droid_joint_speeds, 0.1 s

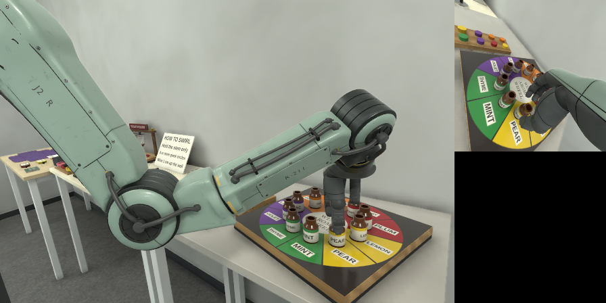R joints 9 20 94 34 -97 -59, 621 33 94, 0 0 -100, 51 86 0, 48, tips 20 22 148, 31 89 150, 8 90 150, -13 49 76. Torso joints 692. Base. Camera 307 -401 384, 19 95 -24, 97 -22 -8

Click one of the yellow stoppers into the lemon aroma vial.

[-0.31, 0.00, 0.32, -0.13, -0.10, 0.48, 0.58, 0.000, 0.000, 0.000, 0.000, 0.000, 0.000, 0.000, 0.000, 0.000, 0.000, 0.000, 0.000, -0.001, 0.000, 0.000, 0.00]
